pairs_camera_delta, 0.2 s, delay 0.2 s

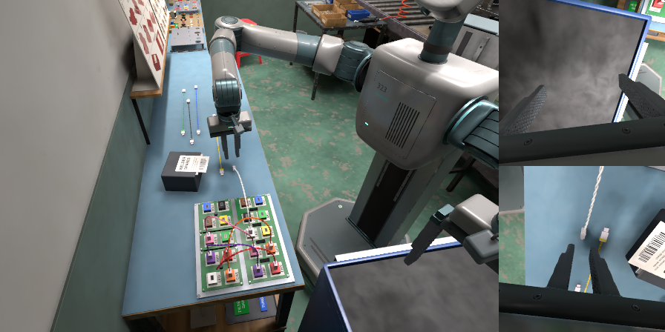R -61 -42 961, 0 61 79, -97 19 -15, 27. L 312 199 431, 1 72 70, -47 -61 63, 128. Base. Camera 1509, -1 -72 -70

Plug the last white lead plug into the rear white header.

R: position x=+6 y=+30 z=+5 rotation rx=-0.6 ry=+0.1 rz=-0.9 | base forward=+0 left=+0 turn_left=+0.0
